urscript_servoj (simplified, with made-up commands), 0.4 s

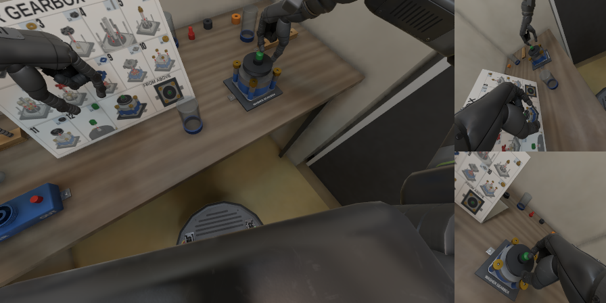R joints 102 60 -81 112 80 -68 29, 511 -215 147, 1 0 -100, 90 43 1, 17, tips 15 24 125, 16 68 126, 6 43 74, -10 40 66, -22 39 60. L joints 82 63 -43 128 99 -84 11, 379 188 197, 1 0 -100, -59 81 -1, 21, tips 15 -21 125, 15 -72 126, 6 -43 74, -10 -40 66, -21 -39 60. Torso joints 209. Base. Head -12 59. Camera 118 -14 450, 39 -11 -91, -20 -98 3
right: servoj([1.7835, 1.0513, -1.4177, 1.9537, 1.3913, -1.1841, 0.5053])
right: rq_move(211)
right: set_thumb([0.015, 0.024, 0.125])
right: set_index([0.016, 0.068, 0.126])
right: set_middle([0.006, 0.043, 0.074])
right: set_ring([-0.010, 0.040, 0.066])
right: set_little([-0.022, 0.039, 0.060])
left: servoj([1.4261, 1.1025, -0.7434, 2.2282, 1.7192, -1.4628, 0.1837])
left: rq_move(198)
left: set_thumb([0.015, -0.021, 0.125])
left: set_index([0.015, -0.072, 0.126])
left: set_middle([0.006, -0.043, 0.074])
left: set_ring([-0.010, -0.040, 0.066])
left: set_little([-0.021, -0.039, 0.060])
set_torso([0.209])
set_base([0.000, 0.000, 0.0000])
set_head([-0.2080, 1.0274])

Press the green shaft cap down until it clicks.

right: servoj([1.7867, 1.0522, -1.4155, 1.9514, 1.3987, -1.1921, 0.5000])
right: set_index([0.015, 0.069, 0.126])
right: set_little([-0.021, 0.039, 0.060])
set_base([0.000, 0.000, 0.0001])
